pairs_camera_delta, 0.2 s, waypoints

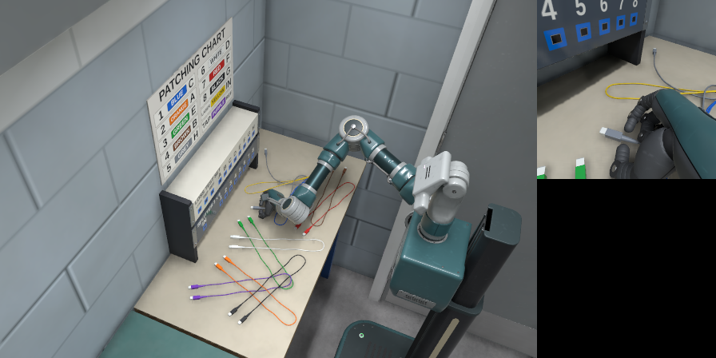R -30 108 1763, -56 49 67, 7 -78 63, 9, tips 19 28 106, 19 61 109, 7 43 69, -9 40 61, -21 40 55. Base. Camera 1345, 4 -69 -72

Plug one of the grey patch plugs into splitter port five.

position x=-1 y=-1 z=-1 rotation rx=+0.1 ry=+0.0 rz=+0.0 grip=+1 thumb thumb_x=-1 thumb_y=-1 thumb_z=+1 index index_x=+0 index_y=+0 index_z=+0 middle middle_x=+0 middle_y=+0 middle_z=+0 ring ring_x=+0 ring_y=+0 ring_z=+0 little little_x=+0 little_y=+0 little_z=+0 | base forward=+0 left=+0 turn_left=+0.0
